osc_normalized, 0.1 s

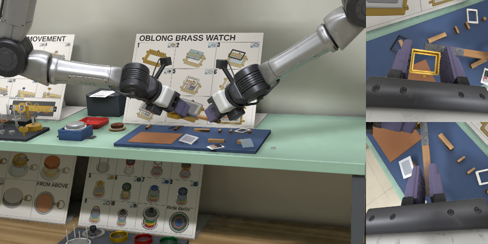R 234 -102 936, 40 71 -57, 87 -48 1, 11. L 280 16 937, 70 -41 -59, -51 -86 0, 45. Base. Camera -1285 -562 1331, 91 33 -25, 33 -94 -5

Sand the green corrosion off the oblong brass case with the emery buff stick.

[0.080, 0.016, 0.005, -0.028, 0.015, -0.002, 1.00, 0.000, 0.000, 0.000, 0.000, 0.000, 0.000, 0.26, 0.000, 0.000, 0.000]
